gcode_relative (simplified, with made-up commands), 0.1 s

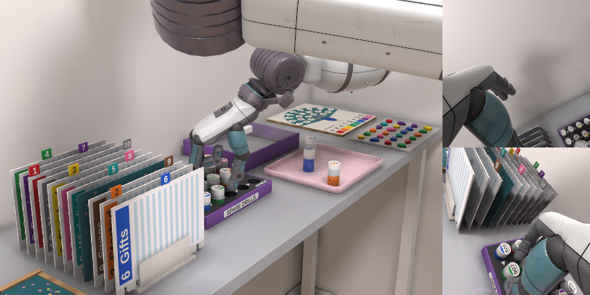R 784 -13 867, 0 0 -100, 75 66 0, 22, tips 21 28 153, 22 86 154, 9 55 82. L 832 66 1325, 0 0 -100, -100 0 0, 119, tips 22 14 152, 30 -130 154, 6 -130 154. Camera 145 890 1325, 54 -78 -33, -82 -57 0

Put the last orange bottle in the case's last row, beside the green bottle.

T1 G91 G1 X-6.4 Y-12.7 Z6.6 A0.0 B0.0 C-0.5 S24.4
T1 M100 (middle) 0.0 -0.3 3.9
